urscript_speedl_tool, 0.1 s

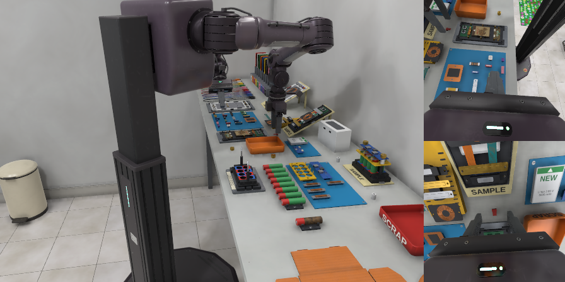R 248 508 1322, -1 100 0, 11 0 -99, 58. L 33 458 1506, 7 73 -68, -99 0 -10, 0. Base. Camera 1391, -1 39 92, 100 3 0

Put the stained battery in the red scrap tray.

speedl(in_tool([-0.151, -0.009, -0.033, 0.00, 0.00, 0.00]), a=5) # right
rq_move(121) # right
speedl(in_tool([0.000, 0.000, 0.000, 0.00, 0.00, 0.00]), a=5) # left
rq_move(255) # left
set_base([0.000, 0.000, 0.00])
